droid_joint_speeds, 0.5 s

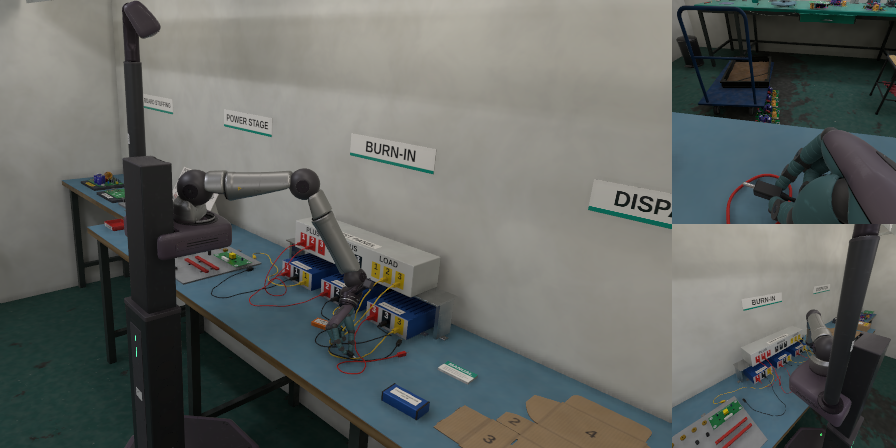R joints 45 84 -4 65 127 -60 13, 291 -506 48, -7 -57 -82, -99 13 0, 0, tips 15 38 124, 16 60 125, 7 44 68, -10 40 59, -21 39 54. Torso joints 859. Base. Camera -727 -1517 887, 65 70 -29, 74 -67 5

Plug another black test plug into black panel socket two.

[-0.04, 0.02, 0.00, 0.04, 0.00, 0.02, 0.08, 1.00, 0.000, 0.000, 0.000, 0.000, 0.000, 0.000, 0.000, 0.000, -0.008, -0.002, 0.003, -0.005, -0.001, 0.002, -0.002, 0.000, 0.000, 0.000, 0.000]
